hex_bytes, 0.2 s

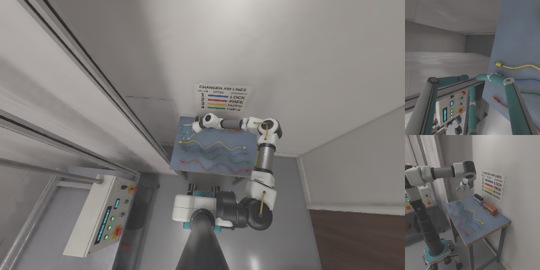R -164 948 476, -76 65 -4, 60 67 -45, 23, tips 0 -18 199, 16 9 200, -16 9 200. Base. Camera 1148, 0 90 45, 100 0 0

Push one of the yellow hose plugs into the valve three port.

8898A489D815860681DDC800800800800800800800800800800800800
